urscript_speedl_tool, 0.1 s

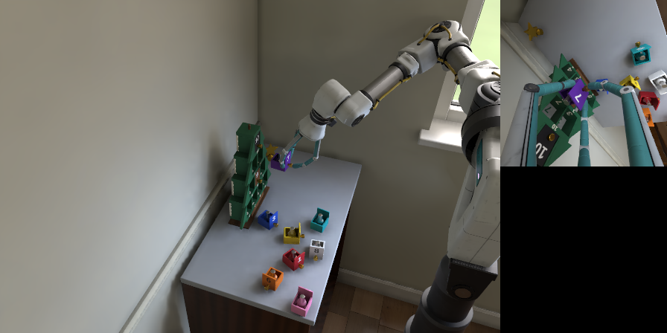R 121 925 1124, -35 93 14, 4 17 -99, 36, tips 0 -26 200, 13 9 199, -26 17 202. Base. Camera 1912, -1 64 77, 100 1 0

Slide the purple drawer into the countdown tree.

speedl(in_tool([-0.077, -0.035, 0.021, -0.09, -0.01, -0.04]), a=5)
rq_move(224)
set_thumb([0.000, 0.000, 0.000])
set_index([0.000, 0.000, 0.000])
set_middle([0.000, 0.000, 0.000])
set_base([0.000, 0.000, 0.00])
